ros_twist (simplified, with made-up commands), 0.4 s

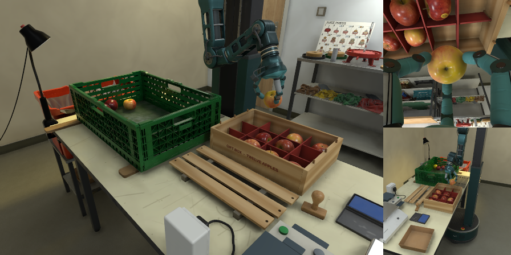R 72 338 215, -28 0 -96, -55 -82 16, 57, tips 0 -37 152, 31 18 152, -33 19 152. Base. Camera 893 797 532, -59 -67 -45, -75 67 0

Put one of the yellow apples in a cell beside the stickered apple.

twist: {linear: {x: -0.062, y: 0.023, z: -0.098}, angular: {x: 0.03, y: 0.03, z: 0.20}}
gripper: {position: 0.042}
thumb: {thumb_x: 0.000, thumb_y: 0.000, thumb_z: 0.000}
index: {index_x: 0.000, index_y: 0.000, index_z: 0.000}
middle: {middle_x: 0.000, middle_y: 0.000, middle_z: 0.000}
cmd_vel: {linear: {x: 0.000, y: 0.000}, angular: {z: 0.000}}
